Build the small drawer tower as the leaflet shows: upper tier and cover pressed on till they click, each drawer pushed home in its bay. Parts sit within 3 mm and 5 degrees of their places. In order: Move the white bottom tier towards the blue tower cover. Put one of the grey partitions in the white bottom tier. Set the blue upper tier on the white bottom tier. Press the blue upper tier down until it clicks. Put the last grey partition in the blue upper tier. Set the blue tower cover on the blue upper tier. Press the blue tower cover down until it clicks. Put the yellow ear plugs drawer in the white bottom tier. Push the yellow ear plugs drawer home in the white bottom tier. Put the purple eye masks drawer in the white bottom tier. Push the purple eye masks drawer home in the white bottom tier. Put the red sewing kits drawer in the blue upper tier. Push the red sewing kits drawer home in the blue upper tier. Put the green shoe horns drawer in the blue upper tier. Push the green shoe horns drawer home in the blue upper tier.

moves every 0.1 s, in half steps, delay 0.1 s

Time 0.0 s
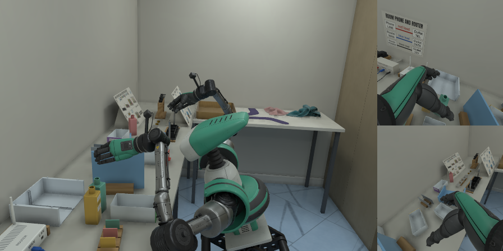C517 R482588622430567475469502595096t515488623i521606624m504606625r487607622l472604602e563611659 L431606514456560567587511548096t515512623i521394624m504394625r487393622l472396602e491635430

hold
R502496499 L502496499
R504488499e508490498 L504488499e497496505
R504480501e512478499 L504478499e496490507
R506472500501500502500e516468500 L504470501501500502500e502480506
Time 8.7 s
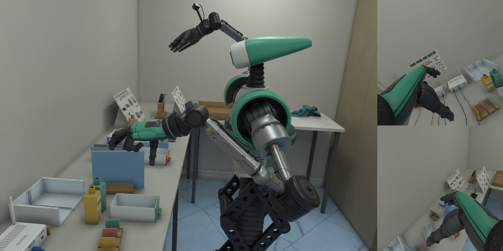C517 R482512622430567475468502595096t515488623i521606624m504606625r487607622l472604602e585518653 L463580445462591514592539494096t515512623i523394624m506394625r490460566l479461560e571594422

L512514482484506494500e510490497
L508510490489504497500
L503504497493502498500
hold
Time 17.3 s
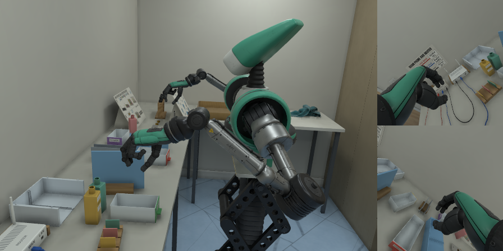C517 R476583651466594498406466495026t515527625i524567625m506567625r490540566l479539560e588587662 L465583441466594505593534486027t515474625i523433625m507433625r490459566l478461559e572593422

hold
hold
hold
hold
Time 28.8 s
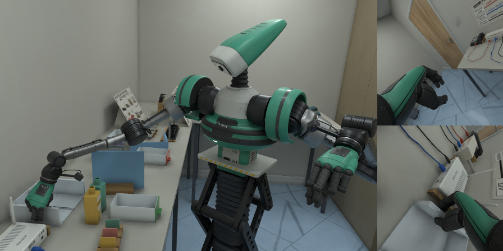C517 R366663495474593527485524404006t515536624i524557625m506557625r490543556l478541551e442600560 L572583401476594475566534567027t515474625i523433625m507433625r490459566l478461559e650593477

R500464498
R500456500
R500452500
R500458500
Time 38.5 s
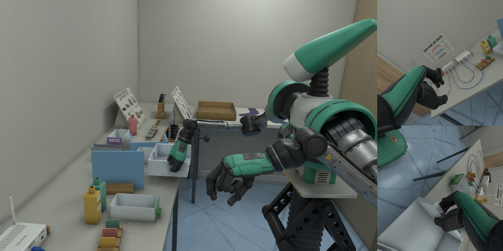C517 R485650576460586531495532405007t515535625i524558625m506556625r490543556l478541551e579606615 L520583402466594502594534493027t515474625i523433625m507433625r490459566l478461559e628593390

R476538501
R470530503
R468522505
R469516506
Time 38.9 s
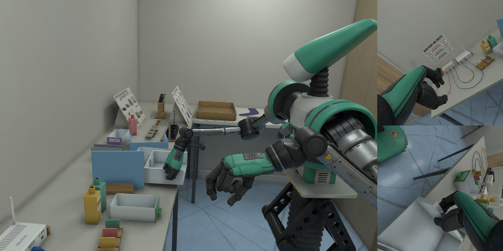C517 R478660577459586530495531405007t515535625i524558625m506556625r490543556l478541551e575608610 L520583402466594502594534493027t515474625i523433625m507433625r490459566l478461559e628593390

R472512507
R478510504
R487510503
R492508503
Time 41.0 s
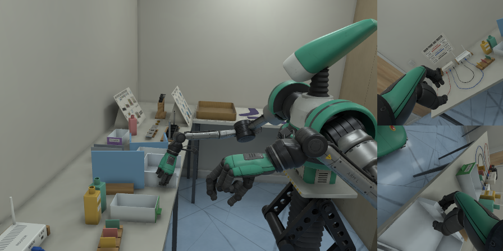C517 R472664578459586531495532405028t515525625i524569625m506568626r490540564l479539559e571609606 L520583402466594502594534493027t515474625i523433625m507433625r490459566l478461559e628593390

Rr500500502
Rr500500502l500500502
Rr500500502
Rt500501500
R500496500
R500492500
R500482500
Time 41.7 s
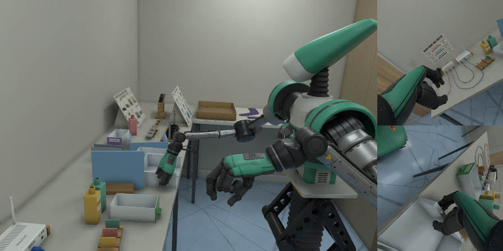C517 R472663578459586531495532405027t515526625i524569625m506568626r490540566l479539560e571608606 L520583402466594502594534493027t515474625i523433625m507433625r490459566l478461559e628593390

R500468500
R500452500
R500440500
R497430502499500498500t500502500m500499500
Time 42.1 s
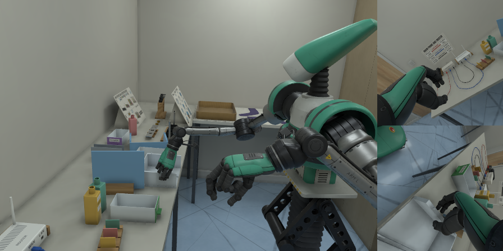C517 R473654578459586531495532405027t515526625i524569625m506568626r490540566l479539560e571606609 L520583402466594502594534493027t515474625i523433625m507433625r490459566l478461559e628593390

R495422504497502500500t501507499i499497500m500496499l500500499
R494418512497504500500t500502500i500498500m500498500l501500500
R492416522496506498500t500504499i500498500m500498499l501500500
R489420534495506497500t500498500i500499500m501500500l500500501
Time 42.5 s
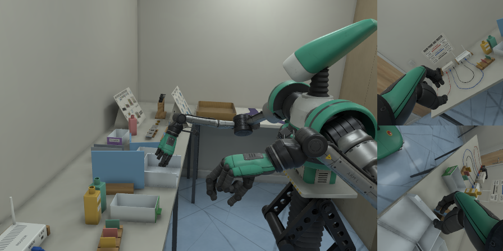C517 R472636581460586530493530405021t515530624i524566625m506565625r490540566l479539559e568601611 L520583402466594502594534493027t515474625i523433625m507433625r490459566l478461559e628593390

R482428552496508498500i500499500
R479442564494508499500
R479458570493508498500
R479472564496506498500
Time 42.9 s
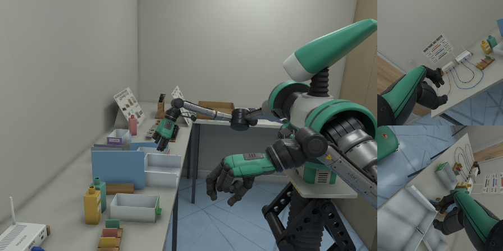C517 R468624594463588529488526404022t515528624i524566625m507565625r490540566l479539560e565595613 L520583402466594502594534493027t515474625i523433625m507433625r490459566l478461559e628593390

R484484548497506500500
R492494529
R497498512
hold
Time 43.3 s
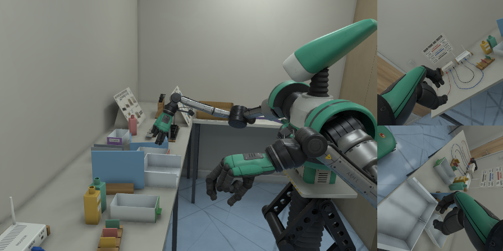C517 R466621601464589528486525404022t515528624i524566625m507565625r490540566l479539560e563592613 L520583402466594502594534493027t515474625i523433625m507433625r490459566l478461559e628593390

hold
hold
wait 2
B500497502
B501492505
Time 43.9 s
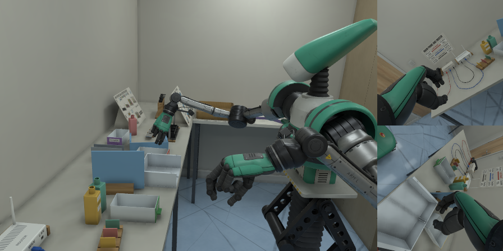C517 R465621601464589528486525404022t515528624i524566625m507565625r490540566l479539560e563592614 L520583401466594502594534493027t515474625i523433625m507433625r490459566l478461559e629593391

B501485509
B501479513
B502473517
B503468520
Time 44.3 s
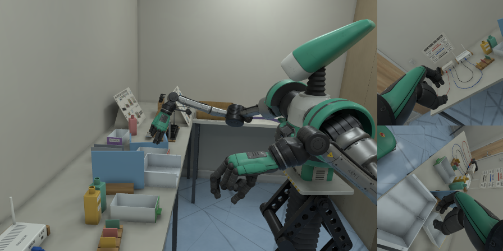C517 R461621604462589527490525404022t515528624i524566625m507565625r490540566l479539560e558592620 L524583407466594501594534496027t515474625i523433625m507433625r490459566l478461559e632593400

B503463523
B504458527
B505453530
B505449532
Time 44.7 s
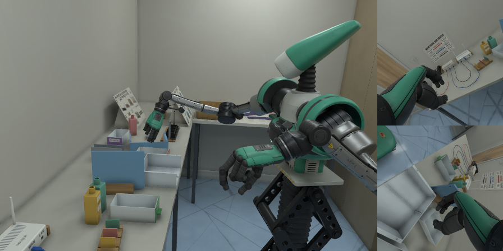C517 R451621610460589524498525403022t515528624i524566625m507565625r490540566l479539560e547592634 L530583419466594498594534505027t515474625i523433625m507433625r490459566l478461559e638593420

B505446533
B505443535
B506441537
B506440538
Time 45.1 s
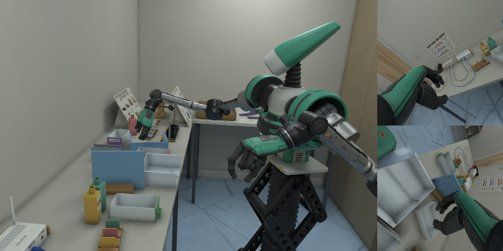C517 R437621617458589519509525404022t515528624i524566625m507565625r490540566l479539560e531592650 L537583436466594494593534515027t515474625i523433625m507433625r490459566l478461559e644593447

B506439538
B506439538
B506439539
B506440538
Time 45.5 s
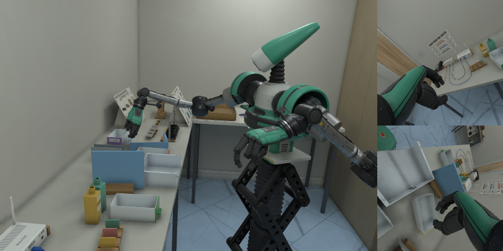C517 R422622622456589514520525405022t515528624i524566625m507565625r490540566l479539560e512592666 L542583455467594490590534526027t515474625i523433625m507433625r490459566l478461559e648593478

B506441537
B506444535
B505447533
B505450531
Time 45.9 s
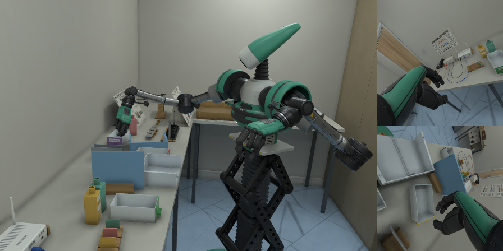C517 R408622626455589509530525408022t515528624i524566625m507565625r490540566l479539560e492592679 L545583471468594487587534535027t515474625i523433625m507433625r490459566l478461559e647593506

B504454529
B504458526
B503463523
B503468520
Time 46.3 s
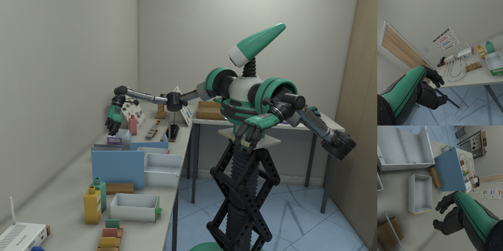C517 R397622627454589506537525410022t515528624i524566625m507565625r490540566l479539560e476592687 L546583484470594484584534542027t515474625i523433625m507433625r490459566l478461559e645593527

B502474516
B501480513
B501487509
B501492505
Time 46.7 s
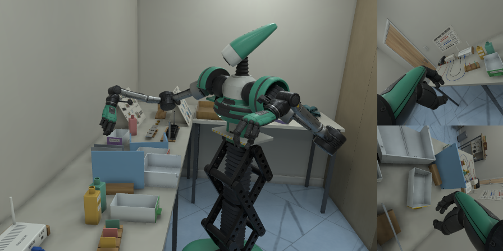C517 R392622628454589504540525412022t515528624i524566625m507565625r490540566l479539560e469592691 L546583489470594483583534544027t515474625i523433625m507433625r490459566l478461559e644593537

hold
hold
hold
hold
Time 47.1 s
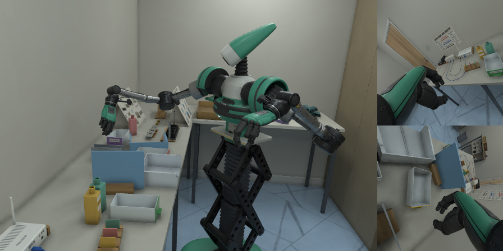C517 R392621627454589504540525412022t515528624i524566625m507565625r490540566l479539560e468592691 L546583489470594484583534545027t515474625i523433625m507433625r490459566l478461559e643593538

hold
R497506508498504498500
R496514518496510496500
R491520533491516493500
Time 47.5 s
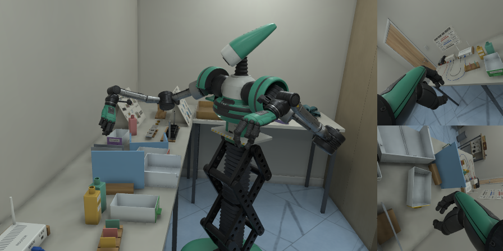C517 R392624630456590504536522409022t515528624i524566625m507565625r490540566l479539560e468593692 L546583489470594484583534545027t515474625i523433625m507433625r490459566l478461559e643593538

R488524547487522489500
R483526560485526489500
R482528564485528489500
R484536562485528489500
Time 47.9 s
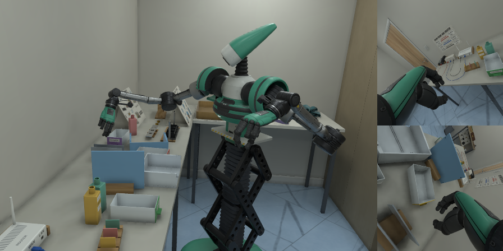C517 R389630642464593502519509402022t515528624i524566625m507565625r490540566l479539560e472595698 L546583489470594484583534545027t515474625i523433625m507433625r490459566l478461559e643593538

R487548555485528491500
R490556543485526493500
R493558531487522493500
R496548518489516495500
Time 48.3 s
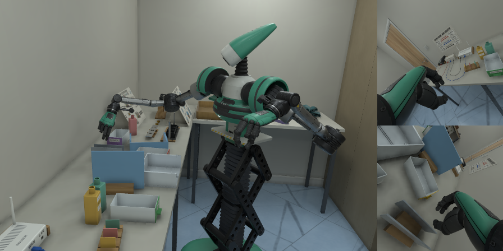C517 R387641650470595498503499400022t515528624i524566625m507565625r490540566l479539560e476599702 L546583489470594484583534545027t515474625i523433625m507433625r490459566l478461559e643593538

R497532510494510499500
R499518506498506500500
hold
hold
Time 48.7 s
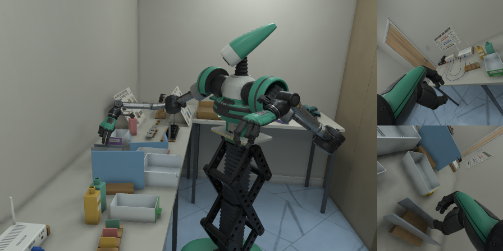C517 R386645652471595496497495400022t515528624i524566625m507565625r490540566l479539560e477601703 L546583489470594484583534545027t515474625i523433625m507433625r490459566l478461559e643593538

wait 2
R502508500
R504520500
R504534500
R504544500
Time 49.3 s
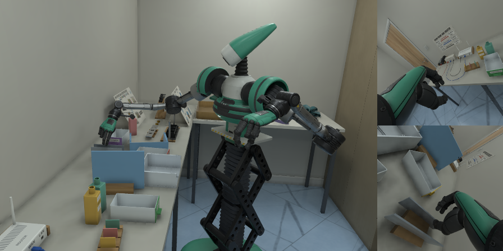C517 R387648652470595496498495400022t515528624i524566625m507565625r490540566l479539560e478602702 L546583489470594484583534545027t515474625i523433625m507433625r490459566l478461559e643593538

R504548500
R502542500
R500530500
R500516500
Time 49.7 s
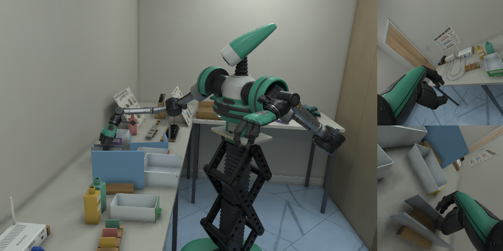C517 R387658651471596496498495400022t515528624i524566625m507565625r490540566l479539560e479604699 L546583489470594484583534545027t515474625i523433625m507433625r490459566l478461559e643593538

R500506500
hold
hold
Rt500502500i500498500m500498500
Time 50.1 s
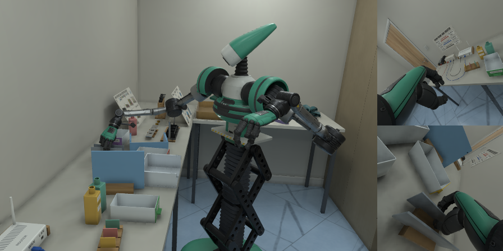C517 R387659651470595496498495400022t515528624i524565625m507565625r490540566l479539560e479605699 L546583489470594484583534545027t515474625i523433625m507433625r490459566l478461559e643593538

Rt500504500i500496500m500495500
Rt500504500i500495500
Rt500504500i500495500m500495500
Rt500504500i500495500m500495500
Ri500495500m500495500
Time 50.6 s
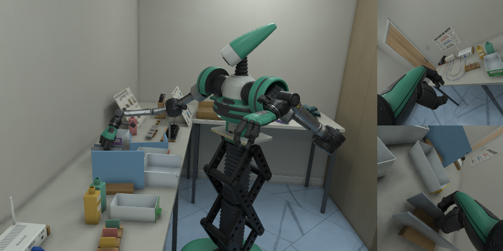C517 R387659651470595496498495400010t515534624i524559625m507558625r490540566l479539560e479605699 L546583489470594484583534545027t515474625i523433625m507433625r490459566l478461559e643593538

Rt500504500i500495500m500495500
Rt499504500i500495500m500495500
Rt499504500i500495500m499495500
Rt500501500i500499500m499499500
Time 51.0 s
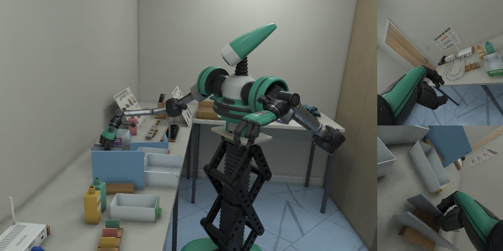C517 R387659651470595496498495400001t515537625i524553626m507553626r490540566l479539560e479605699 L546583489470594484583534545027t515474625i523433625m507433625r490459566l478461559e643593538

Rt501505498i499498499m499498498r500500499l500500499
Rt501510496i499496498m500496497r500500497l501500497
Rt501511496i499495498m500495497
Rr500500497l501501497
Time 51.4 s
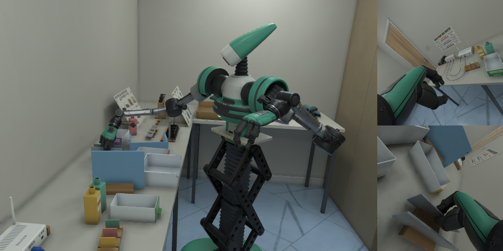C517 R387659651470595496498495400000t515538624i524553625m506553625r490540563l479539557e479605699 L546583489470594484583534545027t515474625i523433625m507433625r490459566l478461559e643593538

Rt501510497i498495498m499494498r500500497l501500497
Rl500500498
Rr500500497l500500498
hold
R500494500m500495497r500501497l500501498
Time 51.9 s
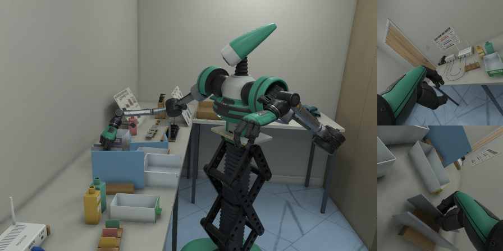C517 R387659651470595496498495400000t515538624i523553625m506552625r490540559l479539554e479605699 L546583489470594484583534545027t515474625i523433625m507433625r490459566l478461559e643593538

R500486500
R500470500
R500454500r499501499l500501498
R504438498
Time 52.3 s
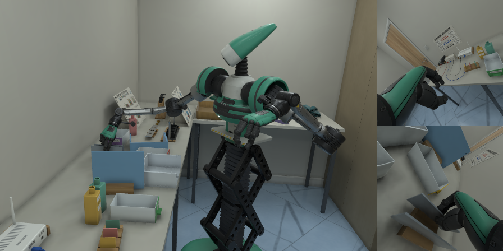C517 R387653651470595496498495400000t515538624i523553625m506552625r490541557l479540552e479603701 L546583489470594484583534545027t515474625i523433625m507433625r490459566l478461559e643593538

R511430493
R527428484r500501499l500501499
R542434474
R559446465
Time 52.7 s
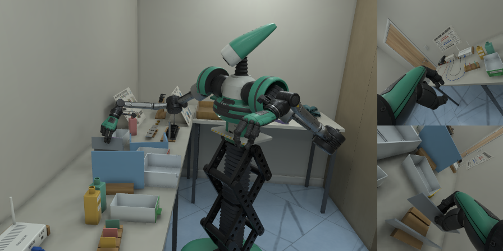C517 R392640649470595497497496400000t515538624i523553625m506552625r490542556l478542551e480601708 L546583489470594484583534545027t515474625i523433625m507433625r490459566l478461559e643593538

R572456457
R578466453e524494538
R582476452
R584484452498500498500
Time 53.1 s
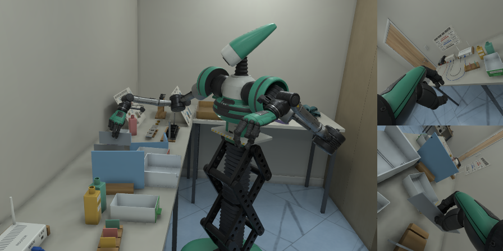C517 R407631640470595497497496400000t515538624i523553625m506552625r490542556l478542550e486600716 L546583489470594484583534545027t515474625i523433625m507433625r490459566l478461559e643593538

R582486450
R580490453500500498500
R574492457
R557496467
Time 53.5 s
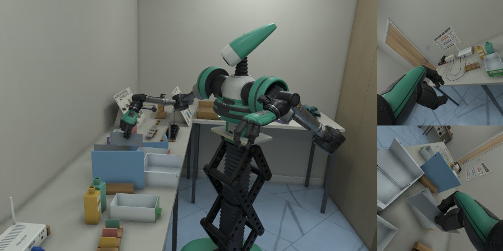C517 R427629628470595497497496400000t515538624i523553625m506552625r490542556l478542550e489600719 L546583489470594484583534545027t515474625i523433625m507433625r490459566l478461559e643593538

R538498478
R517498490
hold
R500500500
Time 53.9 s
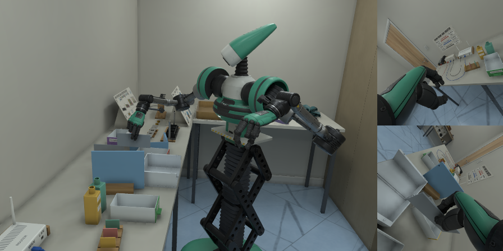C517 R432628625471596497497495400000t515538624i523553625m506552625r490542556l478542550e490601719 L546583489470594484583534545027t515474625i523433625m507433625r490459566l478461559e643593538

Rt500511497r500501500
hold
hold
R512500495t500508497i500496498m500496498
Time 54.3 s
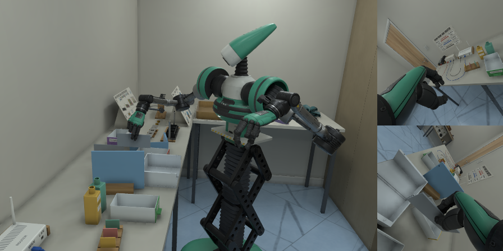C517 R432628625471596497497495400000t515538624i523553625m506553625r490543556l478542550e490601719 L546583489470594484583534545027t515474625i523433625m507433625r490459566l478461559e643593538

R527502488502500498500t500507498i500496499
R548504476t500506498i500497499m500497499l500500501
R563506468504498498500t500505498r500499501l501499501
R575510463l501499502
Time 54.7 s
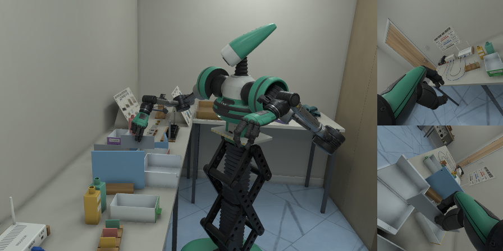C517 R443630620472596498497498400000t515538624i524553625m507553626r490543557l478541551e491602718 L546583489470594484583534545027t515474625i523433625m507433625r490459566l478461559e643593538

R579510461502498498500t500504498i499498499r500499502
R581516463502498498500t500504499l500500502
R577520465504498498500m500498499r500500502
R571526465
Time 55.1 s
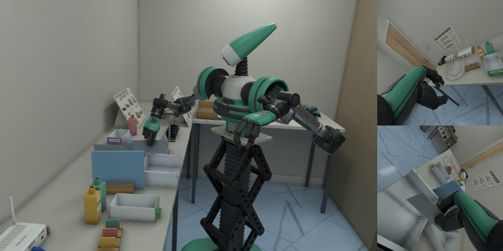C517 R460634612474596500498500400001t515537624i524553625m507553626r490542559l478541553e492607715 L546583489470594484583534545027t515474625i523433625m507433625r490459566l478461559e643593538

R564526470i500499500l501499501
R546524480500498500500r500499501e519526484
R527516488
R514510495i499498499
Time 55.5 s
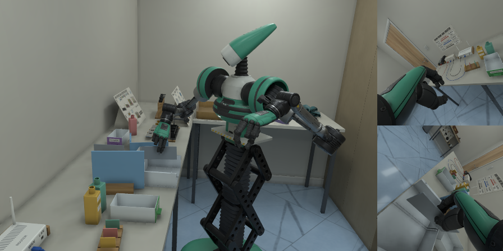C517 R469638607473596500499499400001t515537624i524554626m507553626r490541560l479540554e495612711 L546583489470594484583534545027t515474625i523433625m507433625r490459566l478461559e643593538

hold
R500500500
hold
hold
R502500500
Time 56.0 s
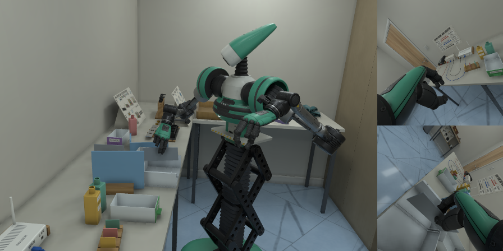C517 R469638607474596500499499400001t515537624i523554625m507553626r490541560l479540554e496613711 L546583489470594484583534545027t515474625i523433625m507433625r490459566l478461559e643593538

R502502502498502502500
R504506502496504504500
R504506502494504505500
R506506501494502505500
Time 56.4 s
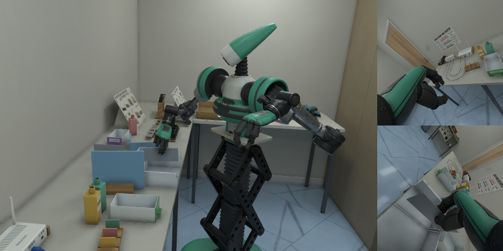C517 R469639607471596497497496400001t515537624i523554625m507553626r490541560l479540554e498613713 L546583489470594484583534545027t515474625i523433625m507433625r490459566l478461559e643593538

R502504502496502504500
hold
R500500500
hold
